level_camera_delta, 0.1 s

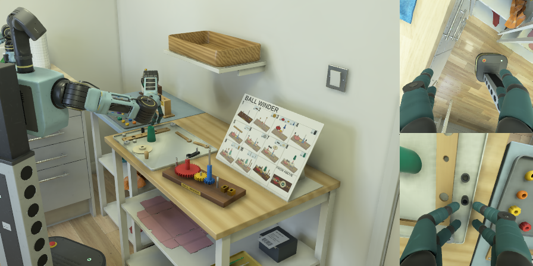R -228 773 1934, 0 100 0, -70 0 72, 21, tips 19 -19 131, 19 19 131, -19 18 131, -19 -18 131. L -892 574 2003, 0 100 0, 89 0 -46, 112, tips 19 66 131, 19 -66 131, -19 -66 131, -19 66 131. Base. Camera 1620, 0 40 92, 100 0 0

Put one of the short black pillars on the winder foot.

R499506499t500500500i500500500m500499500r500500500 L500500500500500500500
